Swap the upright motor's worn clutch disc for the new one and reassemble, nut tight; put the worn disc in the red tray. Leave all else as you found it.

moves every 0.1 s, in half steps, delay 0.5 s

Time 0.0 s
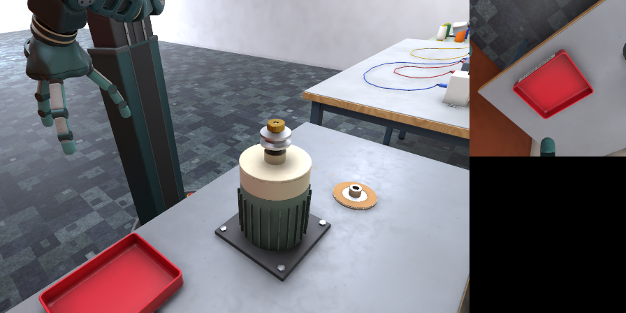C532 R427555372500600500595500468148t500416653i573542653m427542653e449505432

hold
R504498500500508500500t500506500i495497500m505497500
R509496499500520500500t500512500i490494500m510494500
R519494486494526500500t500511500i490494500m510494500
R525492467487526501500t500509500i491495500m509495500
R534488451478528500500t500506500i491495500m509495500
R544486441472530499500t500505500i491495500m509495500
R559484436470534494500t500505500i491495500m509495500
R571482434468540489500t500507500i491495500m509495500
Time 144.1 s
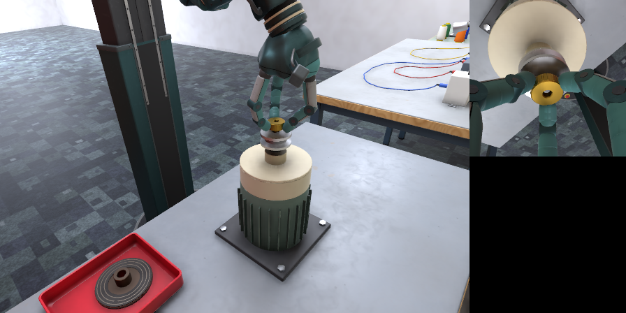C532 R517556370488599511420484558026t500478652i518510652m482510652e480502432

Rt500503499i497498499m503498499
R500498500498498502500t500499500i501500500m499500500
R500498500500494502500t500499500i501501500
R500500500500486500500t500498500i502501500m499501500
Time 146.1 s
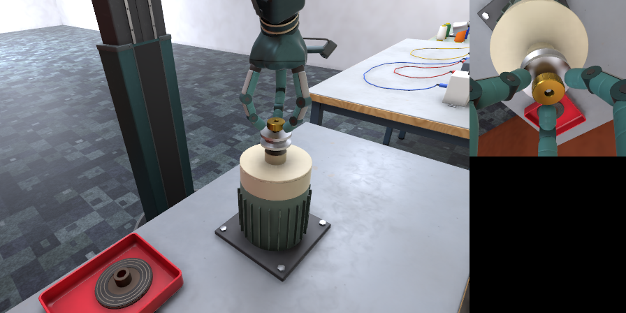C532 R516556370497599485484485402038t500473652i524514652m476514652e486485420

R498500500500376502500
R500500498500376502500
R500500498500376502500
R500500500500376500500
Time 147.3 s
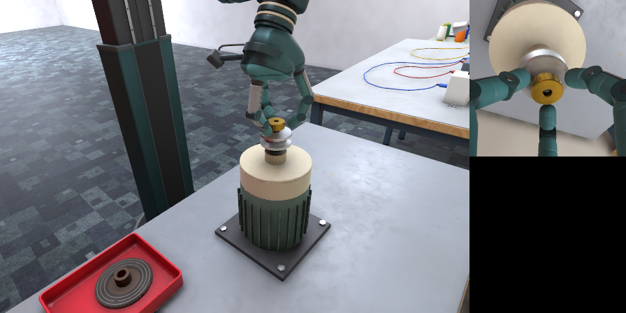C532 R517556370509599513557484581039t500472652i524514652m476514652e488497432

hold
hold
R498500502500502500500t500502500i498499500m502499500
R498500502500504500500t500508500i493496500m507496500
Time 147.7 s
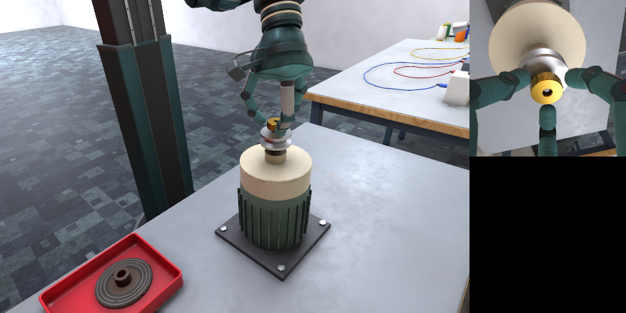C532 R517556370497599515478485596039t500472652i524514652m476514652e483503435

R498500502500506500500t500511500i490494500m510494500
R500500500500514500500t500501499i498499499m502499499
R498500502500552500500t500504498i495497497m506497497
R498502502502596500500t500508495i490494493m511493493
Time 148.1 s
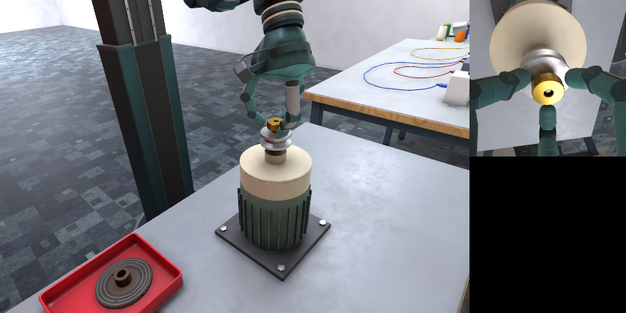C532 R517556370496599515473485595039t500472652i524514652m476514652e482503435

R498500500500620500500t500508497i492495496m509494495
R498500500500626502500t500509496i492495496m510494495
R498498502500626502500t500510496i490494495m511493494
R498498502500624500500t500511496i489493495m513492494
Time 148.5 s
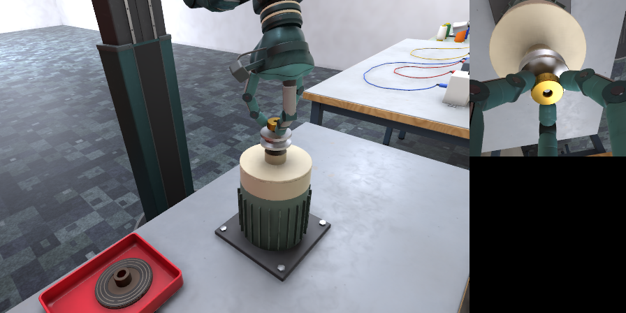C532 R517556370497599515481485597029t500476653i519511653m480511653e483503435

R498498502500624500500
R498498502500626500500
R500498502500626500500
R500500502502624500500
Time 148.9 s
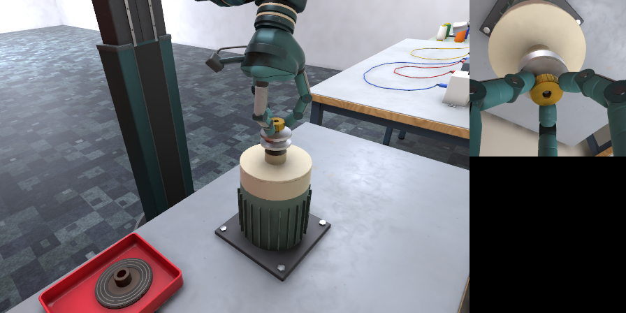C532 R517556370509599512560484578027t500477652i518510651m481511652e486500433

R500500502502624500500
R500498502500626500500m513491493
R500498502500626500500m512491493
R500500502500624500500m512491493
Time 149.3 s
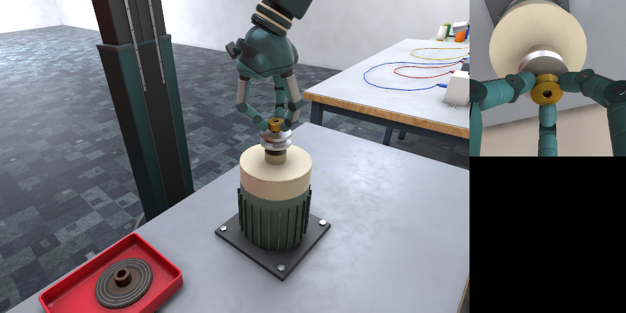C532 R517556370516599502598484513026t500478652i518510651m481511652e490491427

R500500502500626500500m512491493
R500500502500626498500m512491493
R500500500500626498500m512491493
R500500500500626498500i489493494m512491493
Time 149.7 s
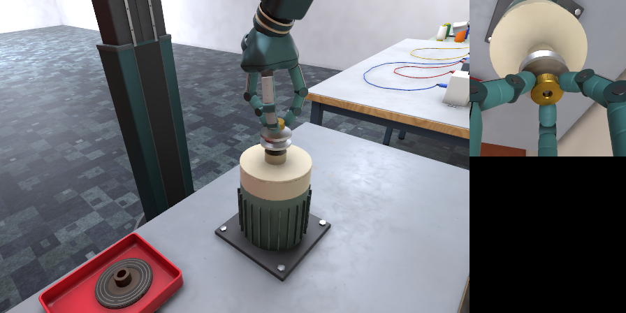C532 R517556370510599488564484425026t500478652i518510651m482511652e492480420

R502500500498626500500i489493494m512491493
R500500500498626500500i489493494m512491493
R500500500498626500500i489493494m512491493
R500500500498626500500i489493494m512491493
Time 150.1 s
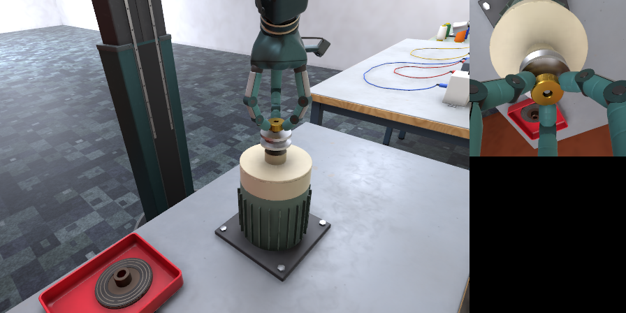C532 R517556370497599485481485403026t500478652i518510652m482511652e488482419

R500500500498626500500i489493495m511491494
R500500500496626500500i489493495m511491494
R498498500496626500500i489492495m511491494
R500498500496616500500t500511495i489492494m511491493
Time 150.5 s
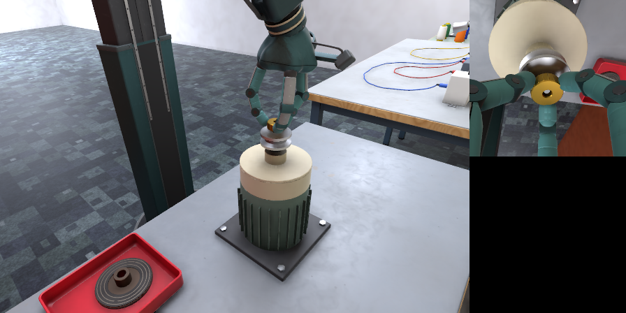C532 R517556370486599494413485454026t500478652i518510651m482510651e482493425

R500500498496576502500i490493495m511491494
R500498500498530502500i490492495m511491494
R500498500i490492495m511491494
R502498500498500500500t500510496i491493496m510491495
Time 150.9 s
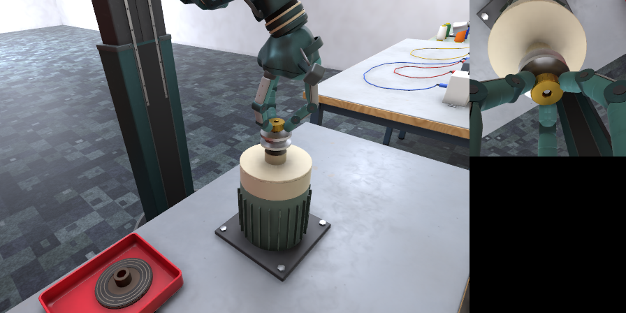C532 R517557370486599507409484539026t500478652i518510651m482510651e480500431

Ri490492495m511490494
Rt500507497i494495497m507493496
Rt500506498i495496498m506494497
Rt500502499i498498499m502498499
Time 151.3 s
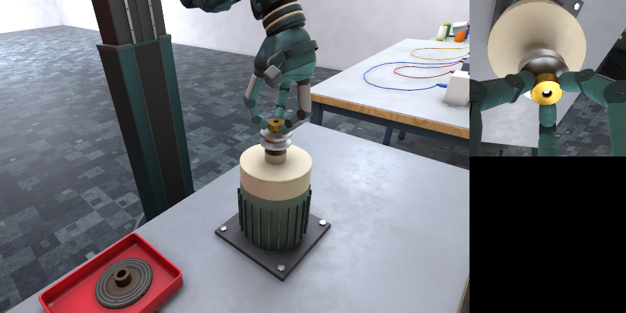C532 R517556370490599512435484575026t500478652i518510651m482510651e481503434

R500500500500498500500t500499500i501500500m499500500
R500500500500496500500m499501500
R500500500500486500500t500498500i501501500m498501500
R500500502500446502500t500498500i502501500m498501500
R500500502500404502500t500498500
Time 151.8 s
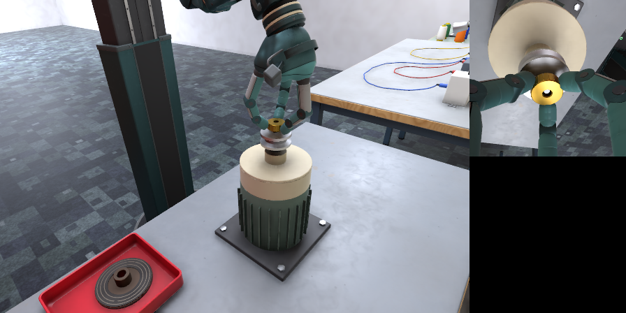C532 R517556370490599512435485575027t500477652i518511652m482511652e481503435

R500500500500380500500
R500500500500376498500
R500500502500376498500i502501500m498501500
R500498502500374500500t500499500
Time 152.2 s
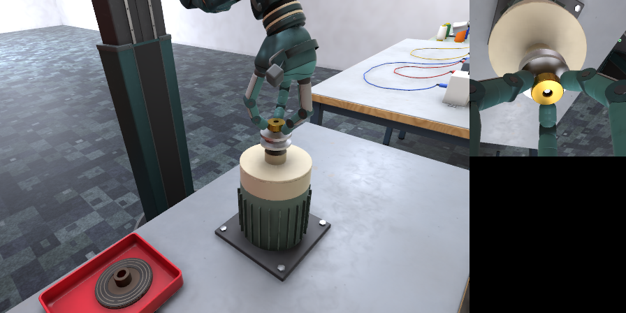C532 R517556370490599511432485572030t500476652i520512652m480512652e481503435

R500498500500374500500i502501500m498501500
R500500500502376500500
R500500500502376500500
R500498502500376500500
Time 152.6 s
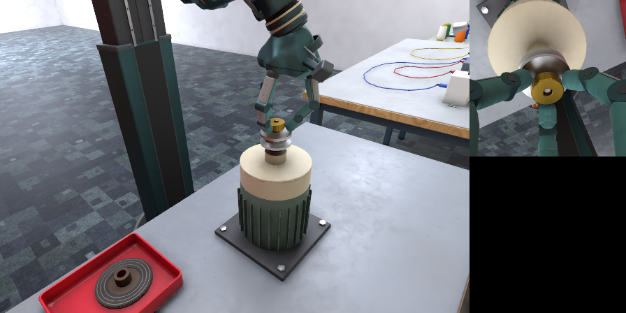C532 R517556370484599501401484504034t500474652i521512652m479512652e480500430

R498498502500374500500
R498500500500376500500i501500500
R500498500500376500500
R500498500500374500500
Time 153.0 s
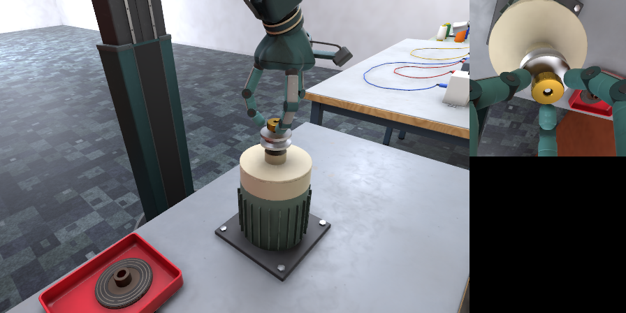C532 R517557370490599488435484426037t500473652i523513652m477513652e483491423

R500500500500374500500
R500500500500374500500
R500500500500376502500
R500500498500376502500
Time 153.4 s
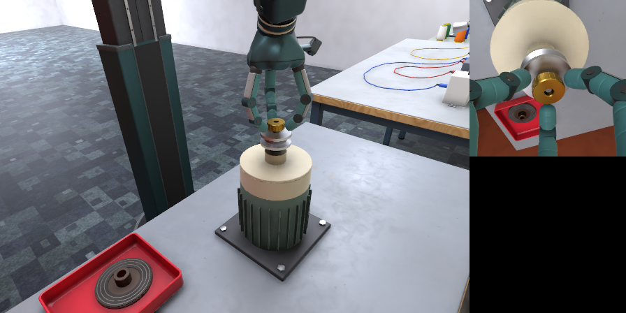C532 R516556370503599484517484403038t500473652i524514652m477514652e489480419

R500500498500376502500
R500500500500376500500
R500500500500374500500
R500502500500374500500
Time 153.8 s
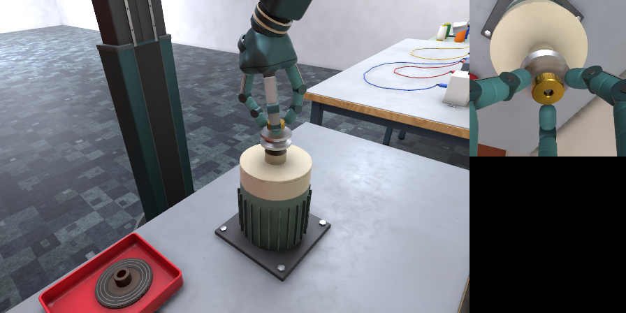C532 R517556370514599493587484453038t500473652i524514652m476514652e491483422

R502500500500376500500
R502500500498376500500
R502500500498376500500
R500502500500384500500
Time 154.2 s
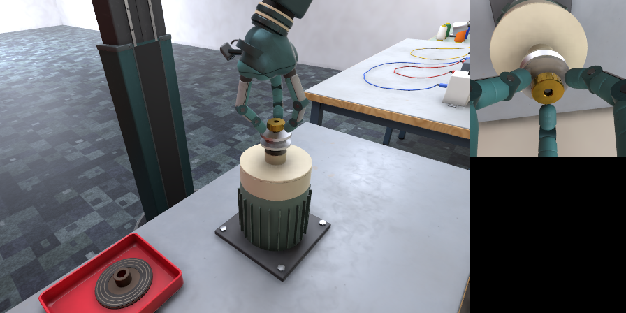C532 R517556370515599506591484537038t500473652i524514652m476514652e490493429

R498500498500424500500
hold
hold
R500500502
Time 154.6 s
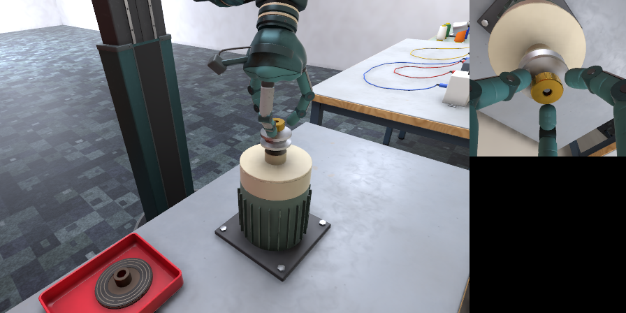C532 R517556370504599515528484595038t500473652i524514652m476514652e485501434

Rt500502500i498499500m502499500
Rt500507500i493496500m507496500
R500500500500502500500t500511500i490494500m510494500
R500500500500504500500t500501500i498499499m502499499
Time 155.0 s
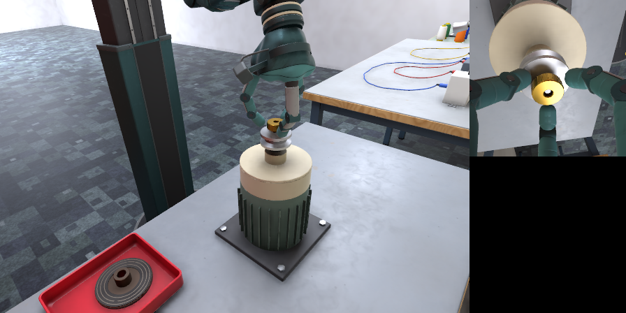C532 R517556370496599515473485595038t500473652i524514652m476514652e483503435

R500500502500514500500t500504498i495497497m506497497
R498502502500554500500t500508495i489494493m511493493
R498500502500596500500t500507497i492495496m509495496
R498500502500620500500t500507497m509495496
R498500502500624500500t500508496i491495496m510494495
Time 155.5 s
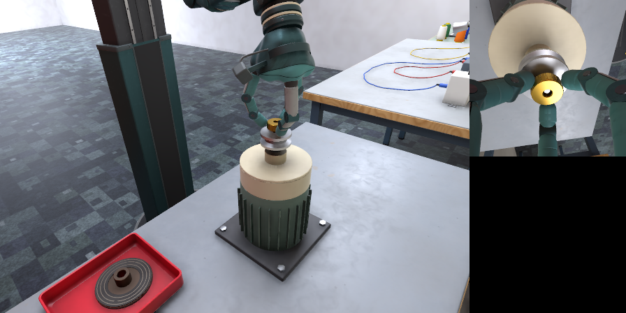C532 R517556370496599515474485595031t500476652i521512652m480512652e482503435

R498498502500626500500t500510496i490494495m511493494
R498498502502626500500i489493495m512492494
R498498504502624500500t500510496
R500498504500624502500
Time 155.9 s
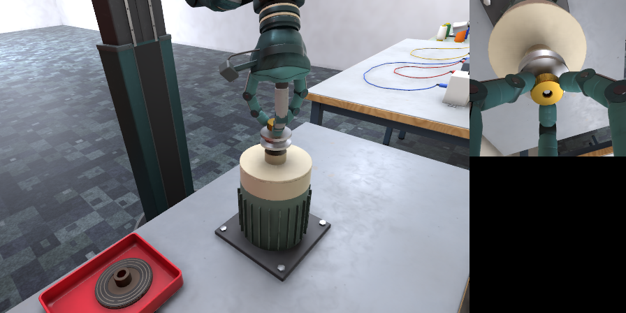C532 R517557370500599515499485599027t500478652i518511651m482511652e484502435

R500498504500626502500
R500498504502624500500
R500498504502624498500
R500498502500624500500
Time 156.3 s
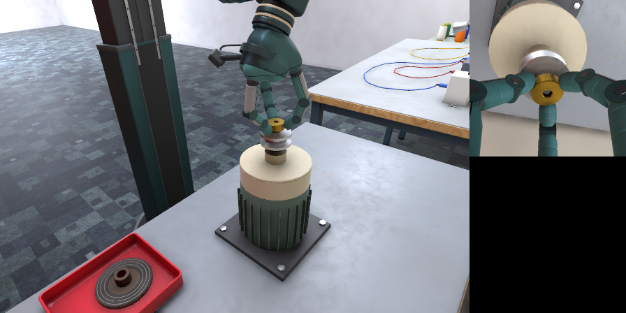C532 R517557370512599510576484563026t500478651i518510651m482511652e489496431

R502498502500626500500
R502498502500626500500
R502498502500626500500
R502500502500624500500m512492494
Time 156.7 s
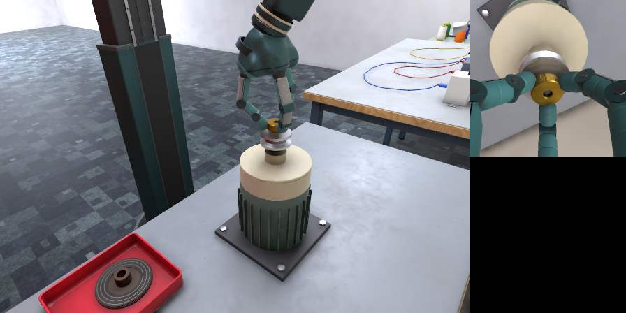C532 R517557370515599495594484470026t500478651i518510651m481511652e492485423

R502500500500624498500m512492493
R502498500500624498500m512492493
R502498500498626498500m512492494
R502500500498626500500m512492494
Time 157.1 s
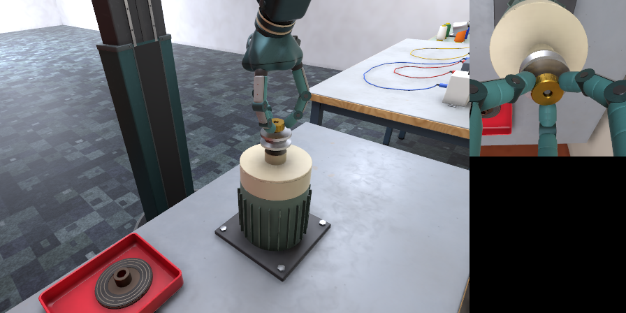C532 R517557370505599485535484408026t500478651i518510651m482511652e490479418

R500498500498626500500m511492494
R500498498498626500500i489493494m511492494
R500500498498626500500i489493494m511492494
R500498498498626500500i489493494m511492494
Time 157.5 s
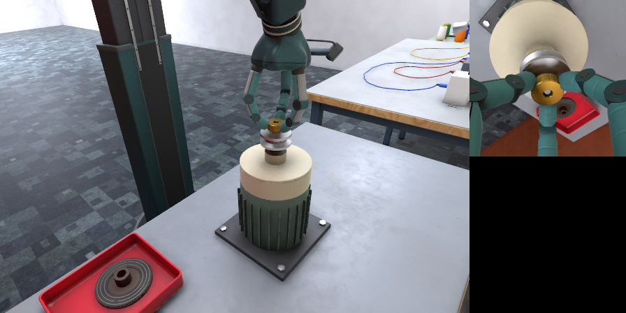C532 R517557370492599487451485414026t500478651i518511651m482511651e485487421

R498498500498624500500m511492494
R498498498498616500500i489493495m511492494
R500498498496576502500i489493495m511492494
R500498500496530502500i489493495m511492494
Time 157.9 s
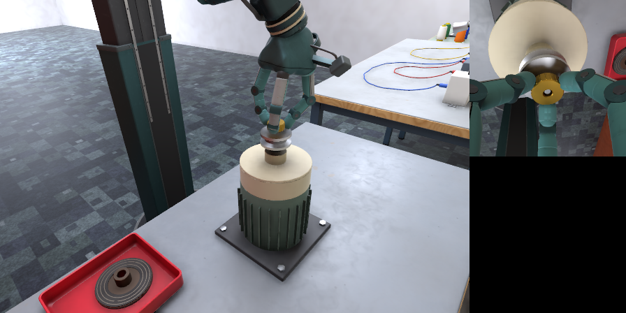C532 R517557370485599497405484474026t500478651i518511652m482510651e481497428

Ri489493495m511492494
Ri489493495m511492494
Rt500508497i492494496m508494496
Rt500502499i497498499m503498499
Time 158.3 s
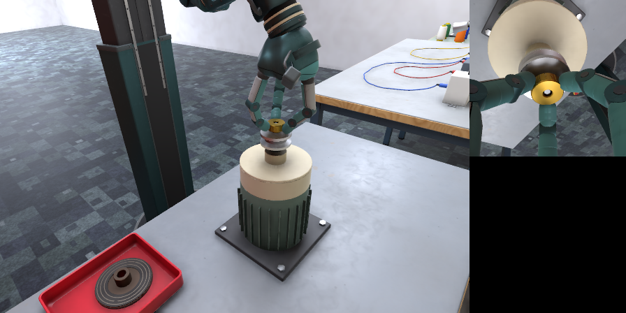C532 R517557370489599512426484565026t500478652i518511651m482510651e480502434

Rt500499500i501500500m499500500
R500498500500496500500t500499500i501501500
R500500500500486500500t500498500i502501500m499501500
R500500500500450500500t500498500i502501500m498501500
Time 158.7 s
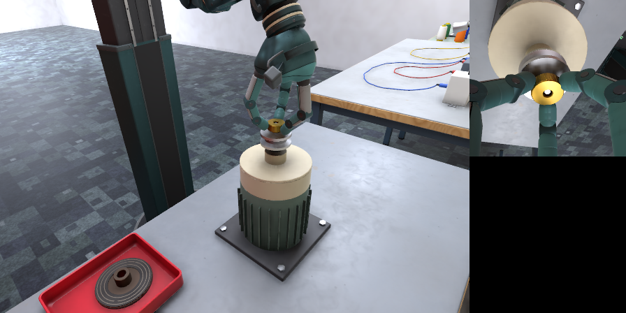C532 R517557370491599512435485575026t500478651i518511651m482510651e481503435

R500500502500412502500t500498500
R500500502500390500500
R502500502500386500500i501501500m498501500
R500500500500386498500t500499500i502501500m498501500
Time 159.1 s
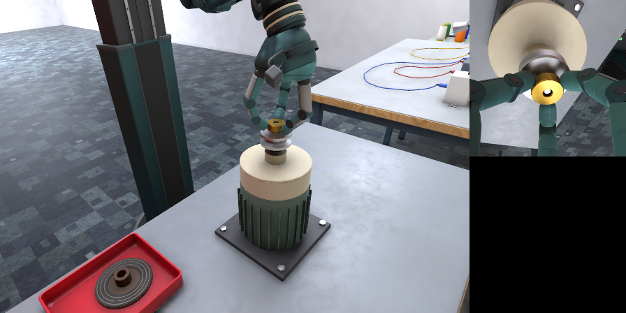C532 R517557370490599512434485574029t500476652i520512652m481511652e481503435

R500498500500386498500m498501500
R498498500500386500500m498501500
R500500502500384500500t500499500
R500500502500384500500
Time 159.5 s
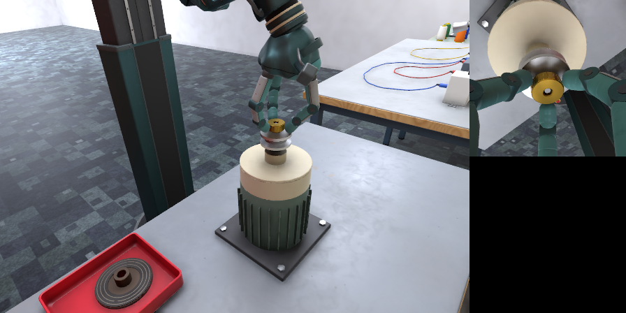C532 R517557370485599505406484530033t500474652i522513652m479512652e480501432

R500500502500386500500t500499501
R500498500500386500500
R498498500500386500500
R498498500500386500500
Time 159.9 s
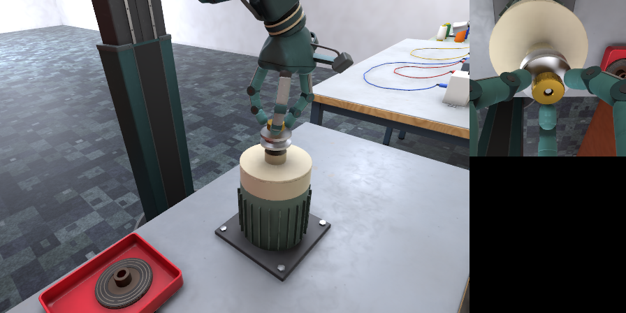C532 R517557370486599492414484452037t500473652i523513652m477513652e482495426

R500500500500386500500
R500498500502386500500
R500500500500394502500
R500500502500430502500
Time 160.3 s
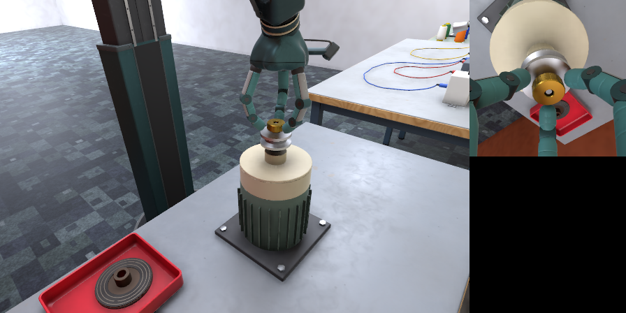C532 R517557370496599485477484404038t500472653i524514652m476514652e486485421

hold
R500498500500496500500
R500500500
Rt500504500i499499501m501499501
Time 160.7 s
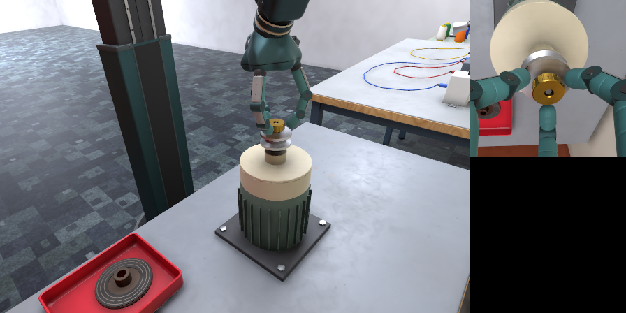C532 R517557370508599486545484412038t500472653i524514652m476514652e491478418

Rt500506500i497498501m503498501
hold
Rt500506500i495497500m505497500
Rt500506500i495497500m505497500
Rt500501499i495497499m501499499
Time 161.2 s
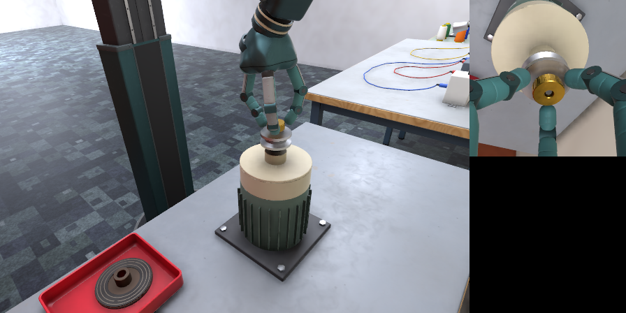C532 R516557370512599490577485438038t500472653i524514652m476514652e492481420

Rt500509496i490494495m511494495
Rt500523487i473484482m528484482
Rt500534478i461477467m540477467
Rt500536475i459476462m542476462
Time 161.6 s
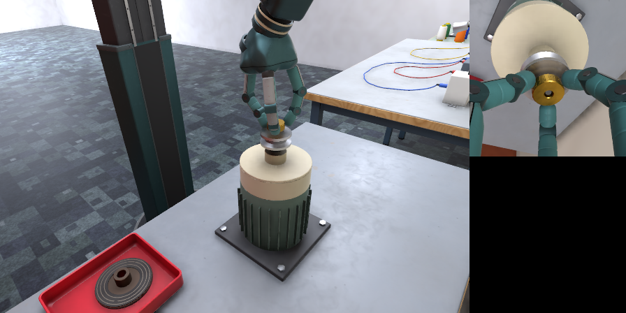C532 R517557370512599490577485437030t500478653i521512653m479512653e492481420

R500498500500506500500t500535476i459476463m542476463
R502498500500540500500t500534477
R502498498498578498500
R502498498498598498500
